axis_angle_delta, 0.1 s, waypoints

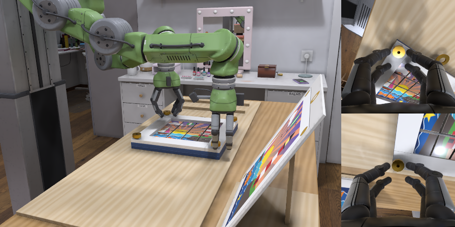R 665 -141 60, 0 0 -100, -18 98 0, 32, tips 18 -24 147, 18 24 147, -18 23 147, -18 -23 146. L 414 82 60, 0 0 -100, 85 52 0, 32, tips 18 24 147, 18 -24 147, -18 -23 146, -18 24 146. Base. Camera 851 -983 400, -35 89 -29, 93 36 -3

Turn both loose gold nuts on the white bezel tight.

right position: -0.1 0.5 0.1; rotation: 0.01 -0.01 1.00 16.4; gripper: 3.2; thumb: 0.0 0.0 -0.1; index: 0.0 0.0 0.0; middle: 0.0 0.1 0.0; ring: 0.0 0.0 0.0
left position: 0.3 0.3 0.0; rotation: 0.00 0.00 1.00 16.4; gripper: 3.2; thumb: 0.0 0.0 0.0; index: 0.0 0.0 0.0; middle: 0.0 0.0 0.0; ring: 0.0 0.0 0.0
base: 0.0 0.0 0.0
